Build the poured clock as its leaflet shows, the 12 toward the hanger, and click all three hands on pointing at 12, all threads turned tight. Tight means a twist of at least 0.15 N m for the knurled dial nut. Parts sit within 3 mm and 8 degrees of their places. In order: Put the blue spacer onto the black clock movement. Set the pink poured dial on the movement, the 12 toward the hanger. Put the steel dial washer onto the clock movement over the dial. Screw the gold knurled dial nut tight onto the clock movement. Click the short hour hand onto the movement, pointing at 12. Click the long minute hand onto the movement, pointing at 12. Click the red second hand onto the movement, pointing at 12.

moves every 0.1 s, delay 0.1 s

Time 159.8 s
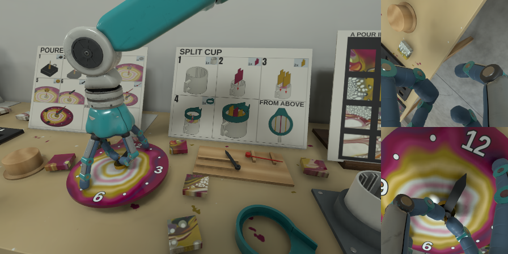C527 R462558328499600501585501447008t500491610i576500622m500512610r424500622e527472328 L402538284481586546588536469032t500526622i519500591m500480623r481500591e388522199 E466527

hold
R500499500
hold
Rt500512490i499500500m500479483
hold
R500499500
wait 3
Rt500511491m500481485
Rt500505496m500490494
Rt500499500m500500501
Rt500498500m500502500
Rt500497500m500503500
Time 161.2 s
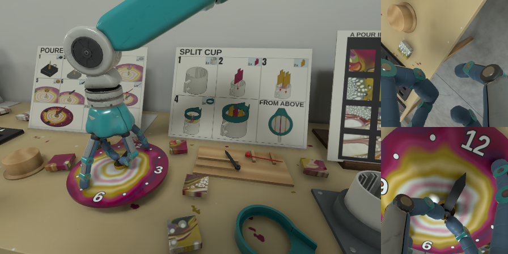C527 R462558328500600500585501447008t500490610i575500622m500512611r424500622e527472329 L402538284481586546588536469032t500526622i519500591m500480623r481500591e388522199 E466527

Rt500495500m500505500
Rt500494500i508500496m500505500r492500496
Ri514500492m500504500r488500494
R501498499t500497501i514500492m500502500r486500491
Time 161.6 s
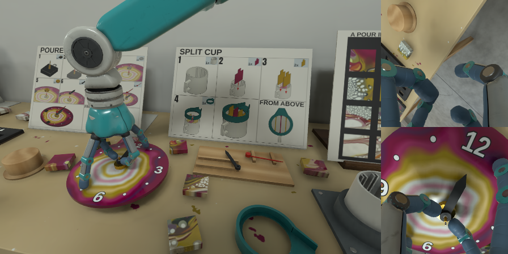C527 R462558328500600500585501447018t500485610i579500620m500517611r421500620e527472328 L402538284481587546588536469032t500526622i519500591m500480623r481500591e388522199 E466527

R504488499501504501500i513500491r487500491
R509474500504510504500
R517473502507518510500i506500495r493500494
R525481503510527515500r497500497
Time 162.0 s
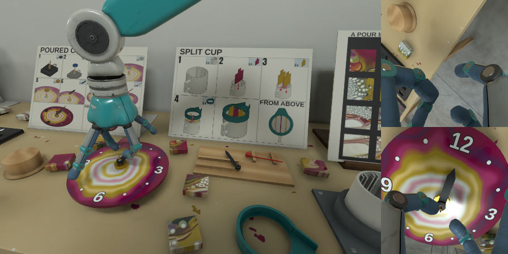C527 R464551329495600505579507439021t500483611i593500611m500518611r407500612e531467330 L402538284481587546588536469032t500526622i519500591m500480623r481500591e388522199 E466527

R530490502509533518500r497500497e546493513
R532496502507536521500r497500497e555518514
R534499505504538523500r497500497
R535499506500540523500r497500497
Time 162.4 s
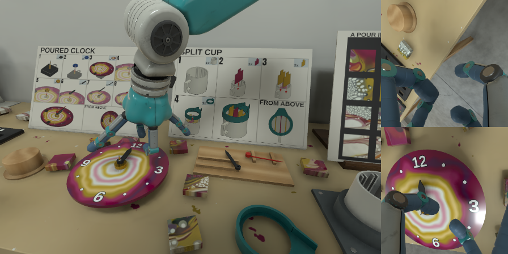C527 R477548331474593524534533412021t500483611i595500609m500518611r407500611e551465336 L402538284481587546588536469032t500526622i519500591m500480623r481500591e388522199 E466527

R536501505496541520500
R535502506492541516500
R536503507489541514500
R536504507488540512500
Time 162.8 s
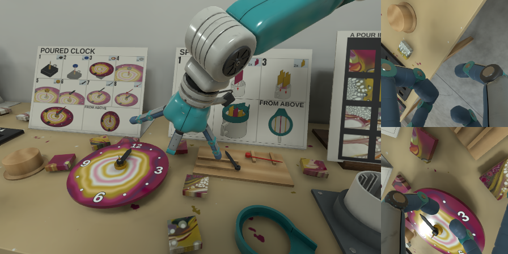C527 R492549334467587536468525409021t500483611i596500609m500518611r408500612e572473336 L402538284481587546588536469032t500526622i519500591m500480623r481500591e388522199 E466527

R536505506486540510500
R535505506483541508500
R536506506480542505500
R536508505478541501500
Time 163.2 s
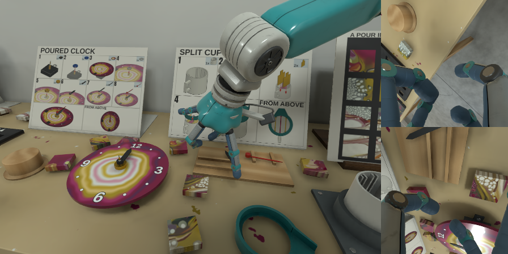C527 R508552337476591532418499443021t500483611i596500609m500518611r408500612e587477333 L402538284481587546588536469032t500526622i519500591m500480623r481500591e388522199 E466527

R534508504478539497500
R531508504478537494500e508496497
R526510504481532493500e503498499
R520512503487524494500
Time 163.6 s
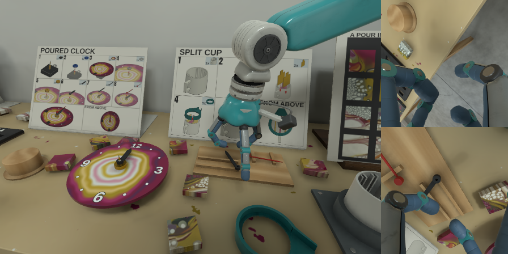C527 R523556339494599509400494500021t500483611i596500609m500518611r408500612e594475330 L402538284481586546588536469032t500526622i519500591m500480623r481500591e388522199 E466527

R512510501493514495500
R505504500497506498500
R501500499
hold
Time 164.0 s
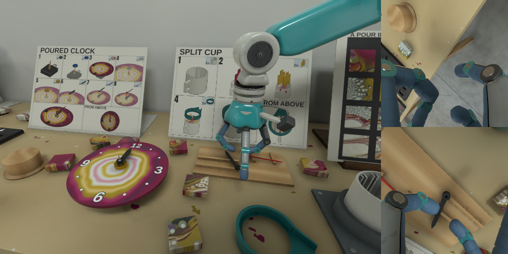C527 R528560339500600500402500519021t500483611i596500609m500518611r408500612e594476330 L402538284481587546588536469032t500526622i519500591m500480623r481500591e388522199 E466527

hold
R500506499
R499517499
R499522499
R500519500
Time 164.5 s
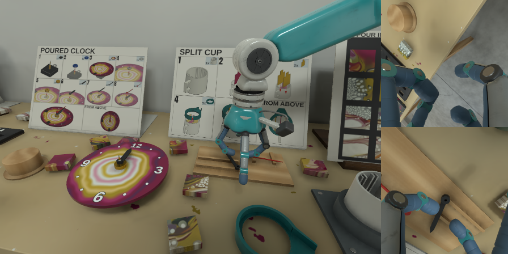C527 R527564339500600500402500519021t500483611i596500609m500518611r408500612e593479330 L402538284481586546588536469032t500526622i519500591m500480623r481500591e388522199 E466527

R500513500
R500507499
R500503499
hold
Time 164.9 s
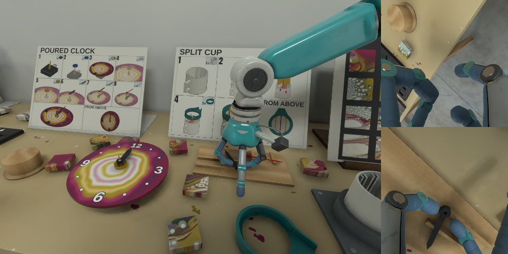C527 R527571339500600500402500519021t500483611i596500609m500518611r408500612e591483331 L402538284481587546588536469032t500526622i519500591m500480623r481500591e388522199 E466527

hold
Rt500501500m500499500
Rt500505500m500495500
hold
Rt500505500m500495500
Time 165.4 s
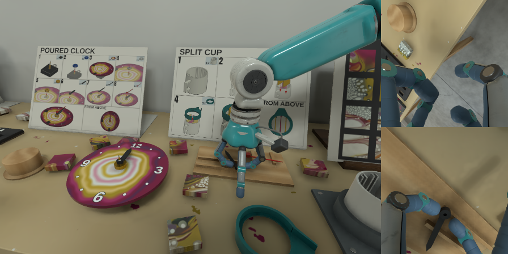C527 R527571339500600500402500519017t500485611i596500609m500516611r408500612e591483331 L402538284481587546588536469032t500526622i519500591m500480623r481500591e388522199 E466527

Rt500505500m500495500
Rt500505500m500495500
Rt500505500m500495500
Rt500501498m500497498
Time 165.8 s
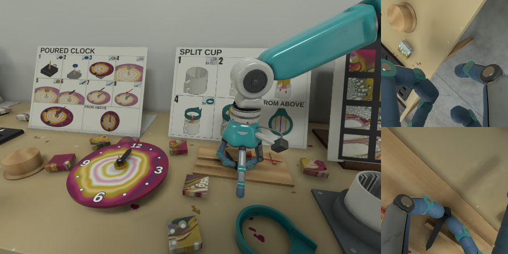C527 R527571339500600500402500519008t500490612i596500609m500512612r408500612e591483331 L402538284481586546588536469032t500526622i519500591m500480623r481500591e388522199 E466527

Rt500503496i497500503m500494495r499500499
R501498499i495500504r501500501
R501494499t500505497i495500504m500493496r503500502
R499487499501500500500i495500504r503500502
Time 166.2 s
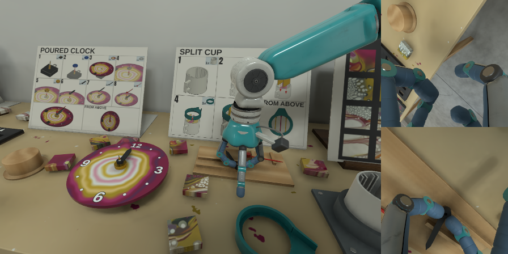C527 R527570339500600500402500519007t500490611i593500612m500511611r409500613e592483330 L402538284481587546588536469032t500526622i519500591m500480623r481500591e388522199 E466527

R496481499502500501500i495500504r503500502
R490479498506502504500i494500504m500493495r506500504
R481479495512504509500
R474479493516505512500i495500503r505500503
